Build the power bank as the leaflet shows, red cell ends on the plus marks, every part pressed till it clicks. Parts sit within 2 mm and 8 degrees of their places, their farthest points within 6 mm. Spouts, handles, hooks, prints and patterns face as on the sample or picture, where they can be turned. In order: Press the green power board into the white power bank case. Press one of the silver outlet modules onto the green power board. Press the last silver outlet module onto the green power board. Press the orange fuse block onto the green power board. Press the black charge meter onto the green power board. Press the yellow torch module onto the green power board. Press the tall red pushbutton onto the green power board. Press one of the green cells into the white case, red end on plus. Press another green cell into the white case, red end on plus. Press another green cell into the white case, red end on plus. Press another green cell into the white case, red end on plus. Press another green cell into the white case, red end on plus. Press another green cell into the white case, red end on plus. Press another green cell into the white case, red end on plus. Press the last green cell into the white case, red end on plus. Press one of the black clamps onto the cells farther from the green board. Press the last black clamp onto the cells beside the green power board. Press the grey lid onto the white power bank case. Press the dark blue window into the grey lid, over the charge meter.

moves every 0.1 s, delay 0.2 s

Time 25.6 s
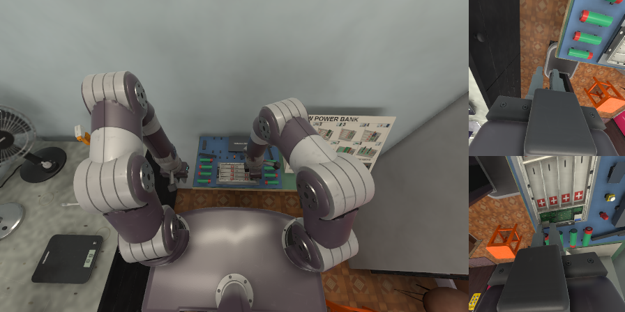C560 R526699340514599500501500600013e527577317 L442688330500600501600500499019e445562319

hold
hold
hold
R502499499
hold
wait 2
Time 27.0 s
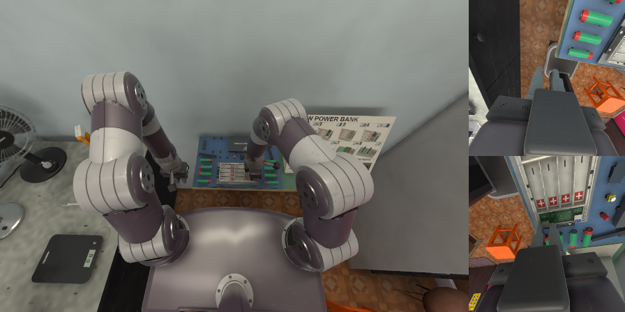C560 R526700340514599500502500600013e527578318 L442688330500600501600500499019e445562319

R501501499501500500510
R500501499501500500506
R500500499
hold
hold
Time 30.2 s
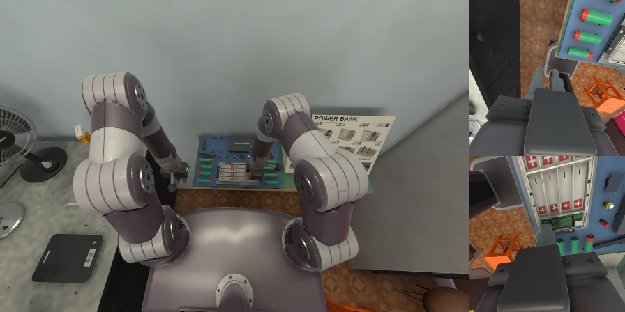C560 R524702341500600502501498600000e529578323 L442688331500600501600500499019e445562320

R501500499
R500498499
R500497499
R501494499
R500492499
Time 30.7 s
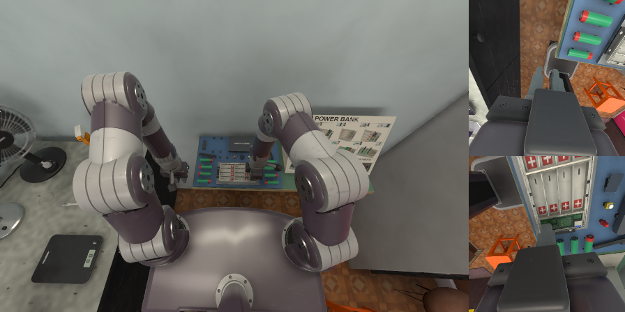C560 R524701340500600501501499600000e529577321 L442688330500600501600500499019e445562318

R496494504
R491497511500500500522
R483499521
R475500531500501500500
R469500537
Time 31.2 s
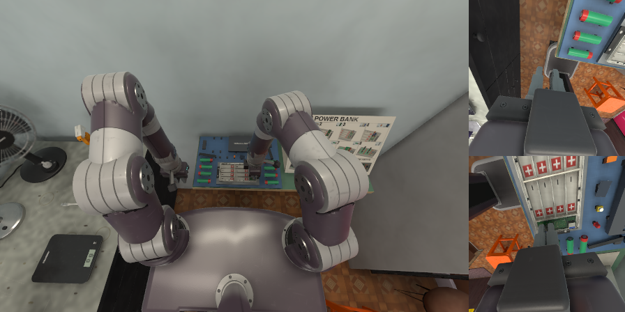C560 R521699344500600501501499600020e528575322 L442688330500600501600500499019e445562319

R467500540500501501500
R467500540500501501500
R470501536
R478503527501501500500
R487505517
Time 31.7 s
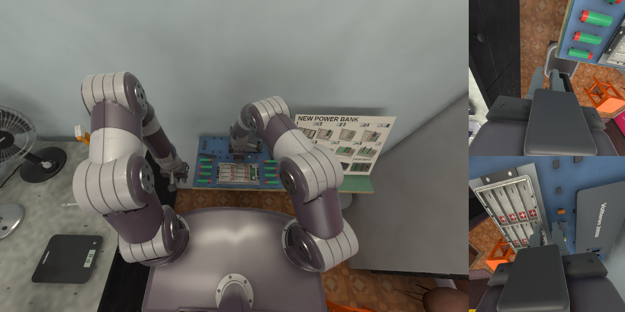C560 R504699364500600500503500600022e521584327 L442688330500600501600500499019e445562318

R493504508
R498503502
hold
hold
hold
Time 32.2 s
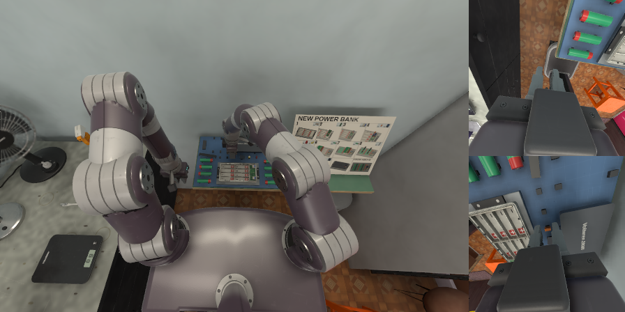C560 R498701371501600501504499600022e517592329 L442688330500600501600500499019e445562318

hold
R501502499500499501500
R501504499
R501506498500499500500
R501507498500498500500
R501506499
R501504500
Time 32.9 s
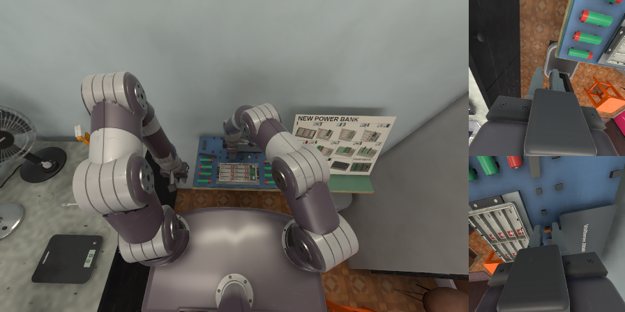C560 R498704371500600500502500600022e517594330 L442688330500600501600500499019e445562318

R500502499
hold
hold
R501499499500500500489
hold
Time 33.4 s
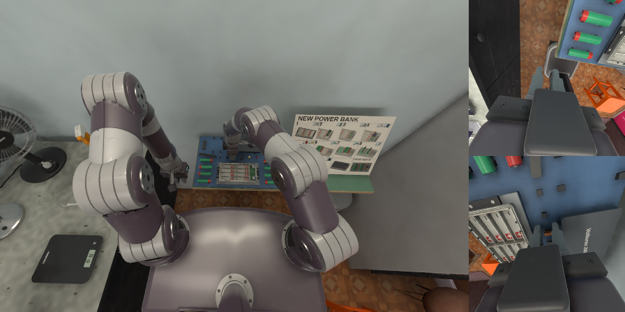C560 R498706371500600501501499600022e517595330 L442688330500600501600500499019e445562318

hold
hold
R501499499501500500493
R501497499
R502493498
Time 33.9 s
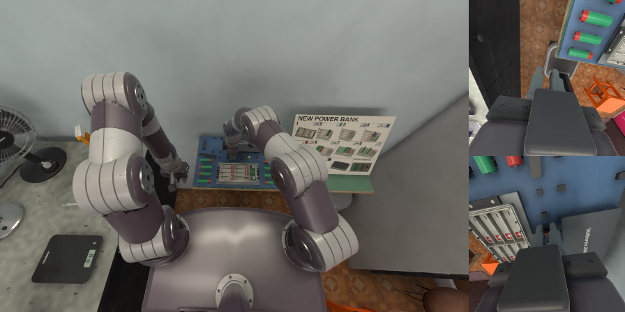C560 R498706371500600500501500600013e517595330 L442688330500600501600500499019e445562318

R506487494
R512482490
R523484482
R531489476
R534495474499500500500
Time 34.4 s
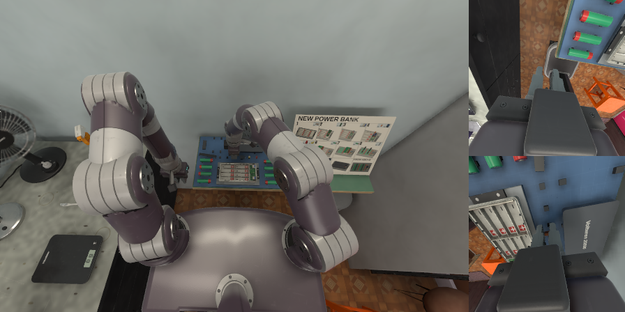C560 R501701369500600502501498600013e519589328 L442688330500600501600500499019e445562318

R533498474
R526501480
R517503487
R508502493
R503501497
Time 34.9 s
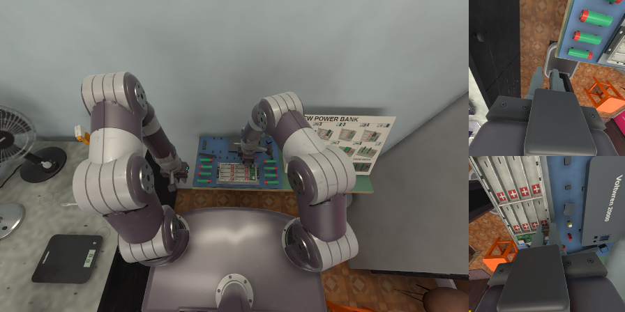C560 R516698357499600501501499600013e527580326 L442688330500600501600500499019e445562318

hold
hold
hold
R500500499500500502500
R500501499500500503500
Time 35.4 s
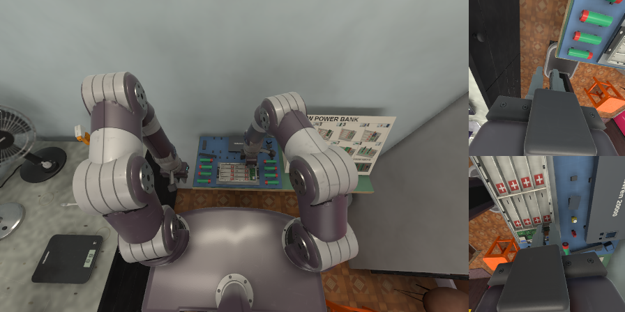C560 R519700356500600501501499600013e528580326 L442688330500600501600500499019e445562318

R501503499501501503500
R501503500501501503500
R501502499500500503500
R500502499
R500503499
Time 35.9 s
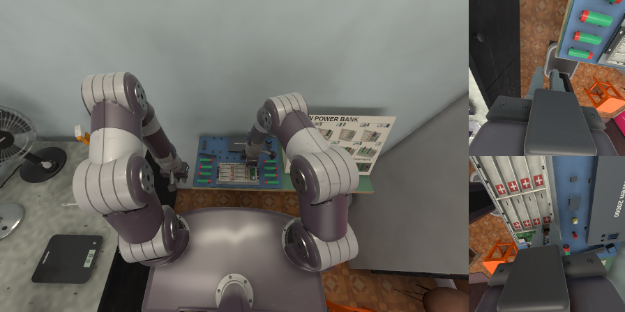C560 R519701356495600501502499600013e530581326 L442688330500600501600500499019e445562318

R501505499
R501505499
R501507499
hold
hold
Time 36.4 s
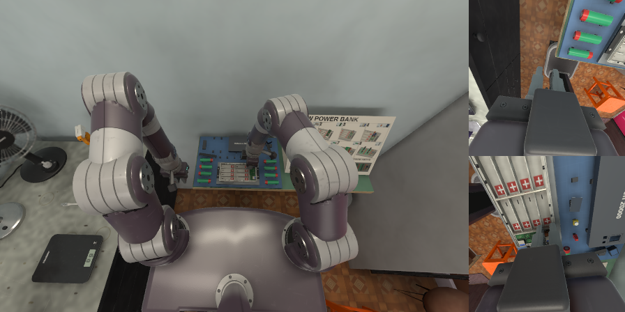C560 R519702356495600501502499600013e530582328 L442688331500600501600500499019e445562319

hold
R501503499
R501500499
R501499499
R501499499500500500510
R501499499501500500506
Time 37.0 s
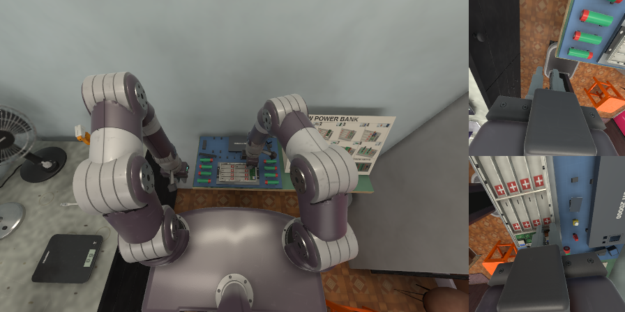C560 R519702356494600501502499600013e530582327 L442688330500600501600500499019e445562319

hold
R501499499500500500500
R500499499
R500497499
R501495499
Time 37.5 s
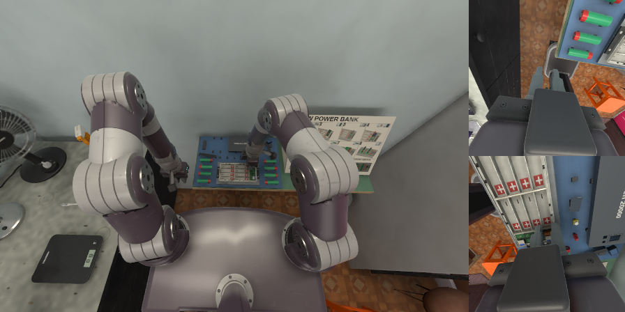C560 R519702356494600501502499600019e530582327 L442688330500600501600500499019e445562318

R501492499
R502491501500502500515
R508493508500508501500
R515497518501515503500
R523499532502524504500
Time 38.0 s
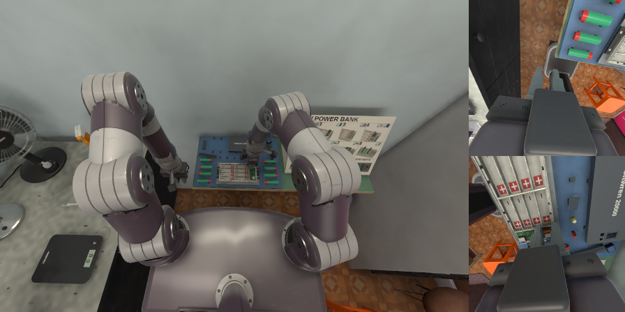C560 R519699357494600501505499600034e532579326 L442688330500600501600500499019e445562318

R530499543504532505500
R534499548505537506500
R535499550506539505500
R535499550507538504500
R532500546507536503500
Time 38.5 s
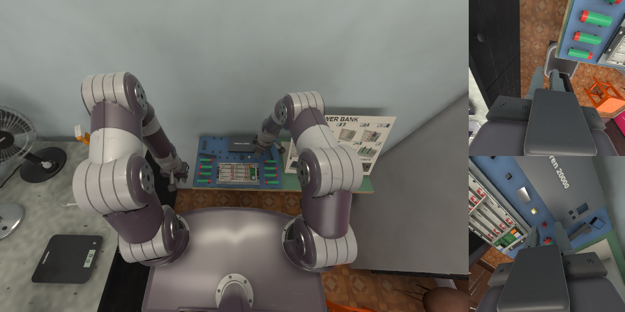C560 R532698375488599510550497587034e542583331 L442688330500600501600500499019e445562318

R525504536506529502500
R518507525504520501500
R510507513503510500500
R504505504
R500502500501501500500
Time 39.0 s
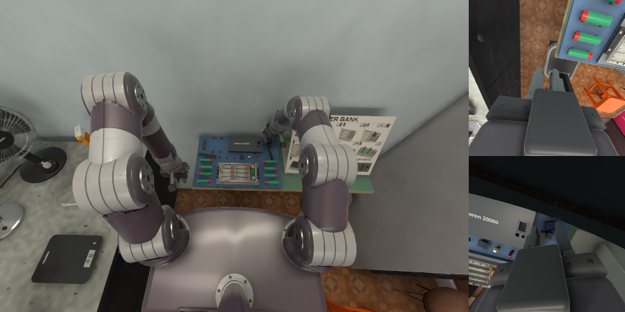C560 R547700397493597525589495545034e550592337 L442688330500600501600500499019e445562318

hold
hold
hold
R500501499
R500504498500500499500
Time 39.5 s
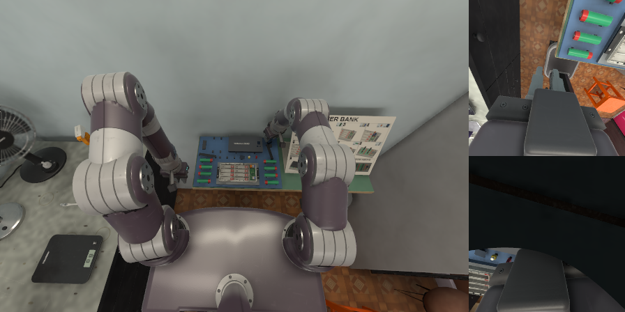C560 R548702398493596526591495542034e550594337 L442688330500600501600500499019e445562318

R500506498
R499507499
R499506499
R500505499
hold
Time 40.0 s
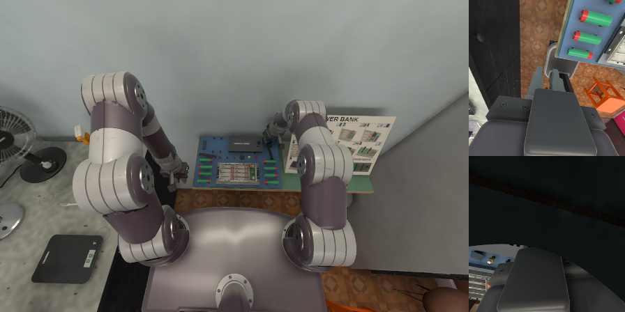C560 R547705398494596526591494542034e550596338 L442688330500600501600500499019e445562318

R501500499500500500490
hold
hold
hold
R500498499500500500490
R500495499
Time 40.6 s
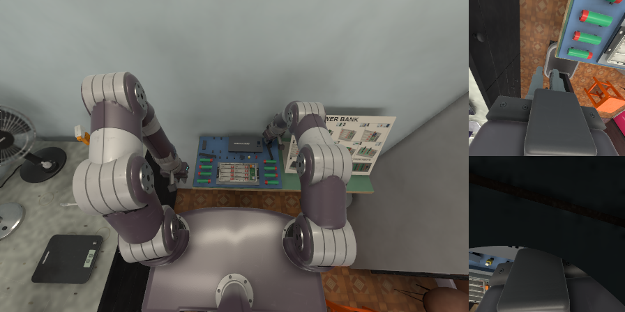C560 R547706398494596526591494542025e550597338 L442688330500600501600500499019e445562318

R499490498
R498482495500498500500
R496476491500495500500
R489480479500487501500
R482487466499478501500
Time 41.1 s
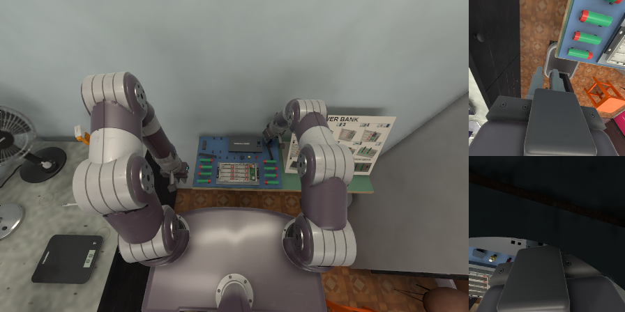C560 R547702397494596526590494543025e550593337 L442688330500600501600500499019e445562318

R477493456499471501500
R473498449498466501500
R471500445498464501500
R471500445498464502500
R472500447497465501500
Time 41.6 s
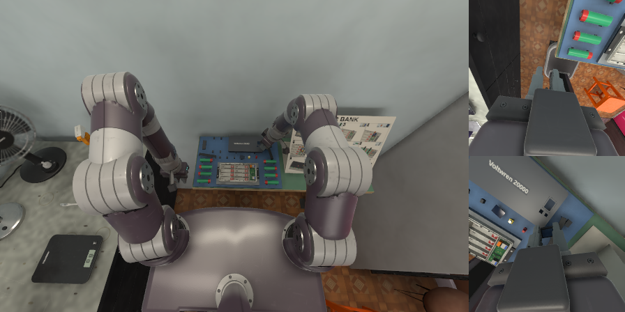C560 R535696376482597519559495581025e546582326 L442688330500600501600500499019e445562318

R474500451497467501500
R480500461498474501500
R486500474499483501500
R493502486499491500500
R498503494
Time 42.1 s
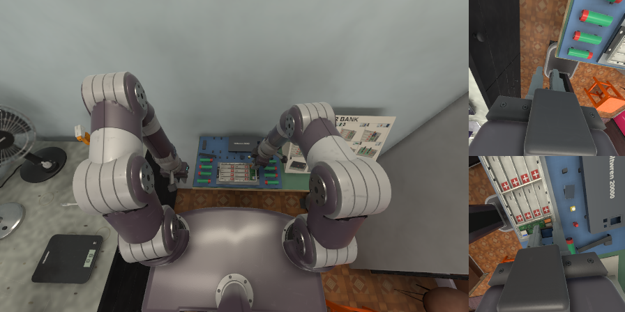C560 R523696353475597504510498600025e542579318 L442688330500600501600500499019e445562318

R500503498500499500500
hold
R500500499
hold
hold
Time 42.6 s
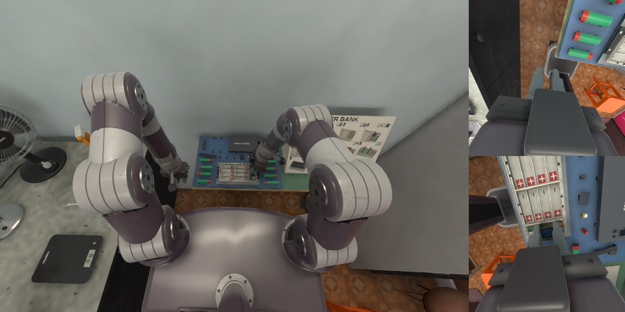C560 R521698349475597501501499600025e541580317 L442688330500600501600500499019e445562318

R501500499
R501501500501500501500
R501502500503501501500
R501503499503501500500
R500504499503500500500
R500504499
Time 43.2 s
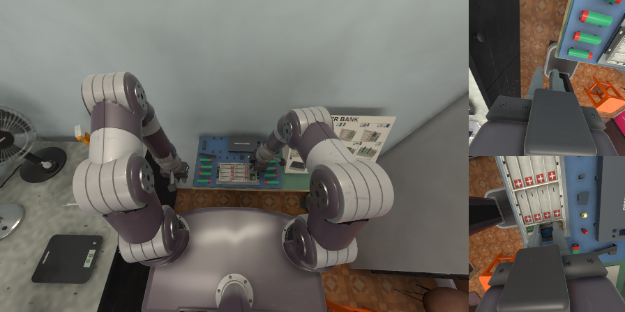C560 R521699349474597504502497600025e541581316 L442688330500600501600500499019e445562318

hold
R500501499500500500510
R501501499500500500506
R501499499
R500494499
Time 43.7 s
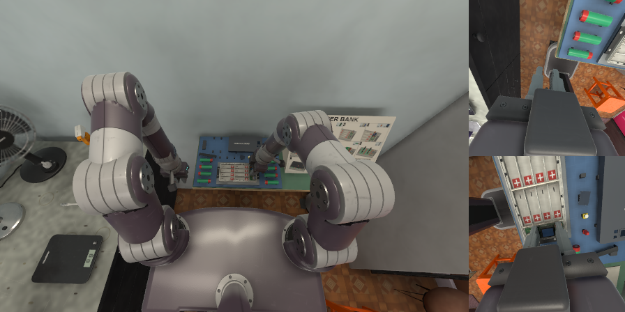C560 R521701350474596506502495600035e541583315 L442688330500600501600500499019e445562318

R500491499500500499500
R502494499498501493500
R504499498497501486500
R503501499496500483500
R502501500497500484500
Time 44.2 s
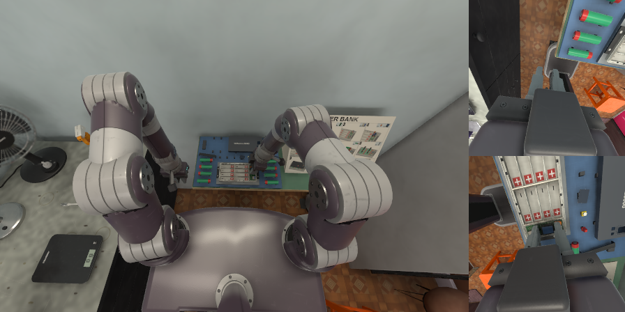C560 R522698350481598504503496600031e539580317 L442688330500600501600500499019e444562319

R502501500498500490500
hold
hold
hold
R501500499501500500469
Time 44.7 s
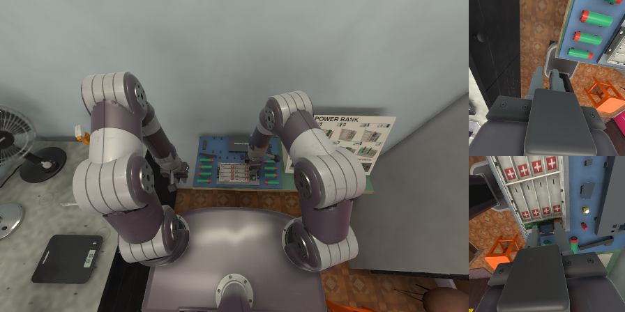C560 R523699349499600500502500600031e531577324 L442688330500600501600500499019e445562318

hold
hold
hold
hold
R500501499
R500502499
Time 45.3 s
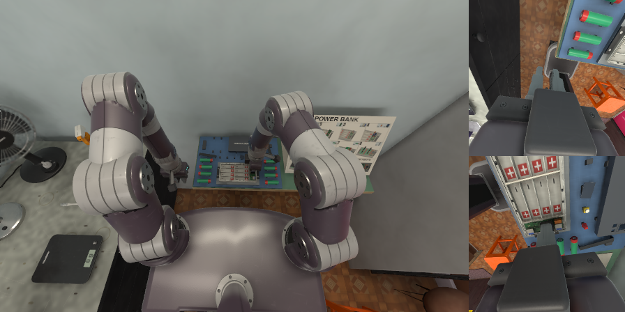C560 R523699349500600501502499600000e531577324 L442688330500600501600500499019e445562318

R501504499
R501506499
R501509499
R501511499
R501512499
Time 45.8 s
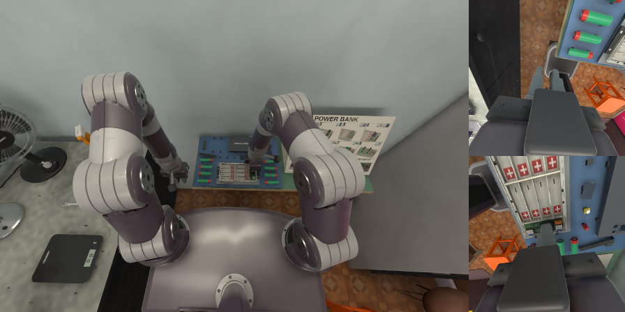C560 R523700350499600501502499600000e531578325 L442688331500600501600500499019e445562319

hold
hold
R501513499
R501514498
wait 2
R501514499
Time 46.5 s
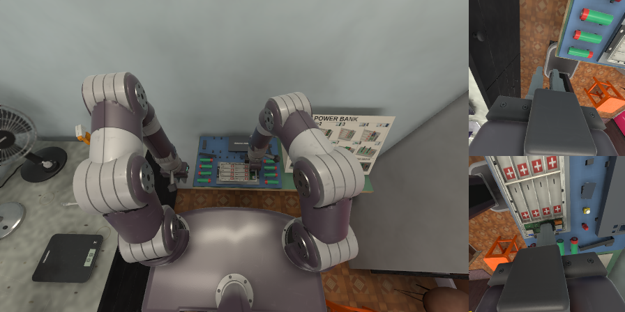C559 R523700351499600502502498600000e530579326 L442688331500600501600500499019e445562320

hold
hold
hold
R501507499
R501500499
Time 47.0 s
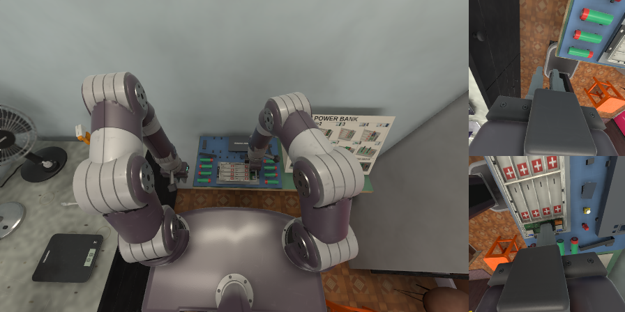C559 R523700351500600502502498600000e530579326 L442688331500600501600500499019e445562320

R501498499
R501497499
R501494498
R501493499
R500495506
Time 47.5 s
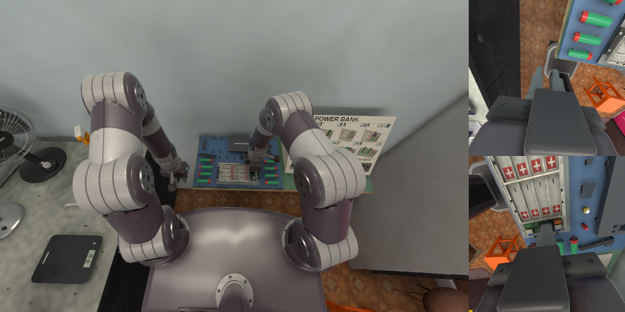C560 R523699349500600501502499600000e531578323 L442688330500600501600500499019e445562318

R499497515500500500515
R498499527
R498500536500499500500
R498500536500498500500
R498501532
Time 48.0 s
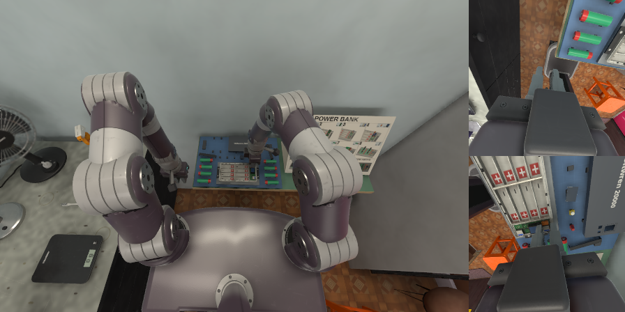C560 R522698359500600501502499600015e531578326 L442688330500600501600500499019e445562318

R499504520
R500506509
R500506502
R500504500
hold
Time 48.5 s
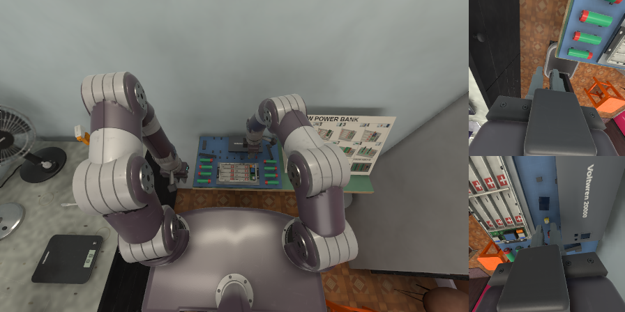C560 R521700371500600500500500600015e531586331 L442688330500600501600500499019e445562318

hold
hold
R501501499
R501504499500501500500
R500506499
R500508499500501500500
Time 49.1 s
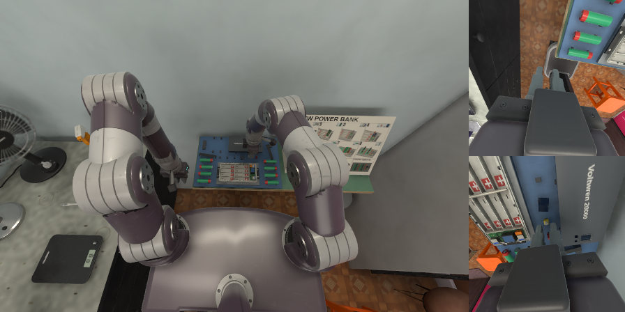C560 R521701371500600501501499600015e531587331 L442688330500600501600500499019e445562318

R500507499
R501504499
R501502499
R501500499501500500492
hold
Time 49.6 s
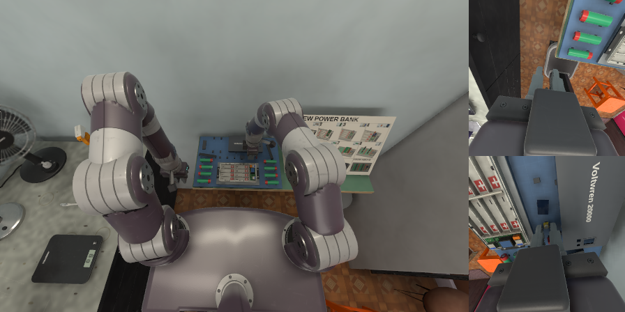C560 R521705371500600500502500600015e531590332 L442688330500600501600500499019e445562318

R500499498
hold
hold
R501497498500502500500
R501492495500507500500
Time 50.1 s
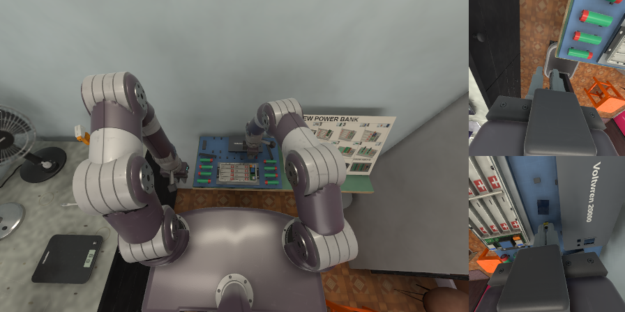C560 R521705371500600501502499600006e531590332 L442688330500600501600500499019e445562318

R501485489500516500500
R502479482500526500500
R503481476500536500500
R504487471499544500500
R504493470499547500500
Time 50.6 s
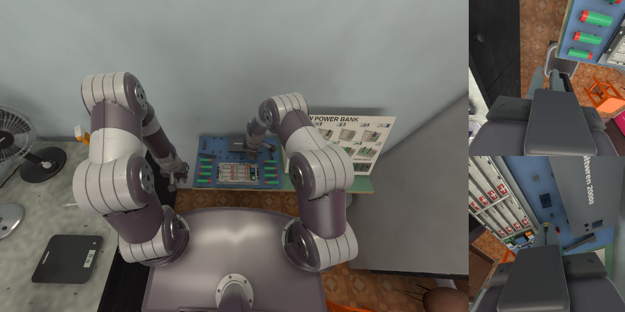C560 R522698365500600502532498595006e531583329 L442688330500600501600500499019e445562318

R504497470500547500500
R504499470500546500500
R504500471499545500500
R503500475499538500500
R502501481500529500500
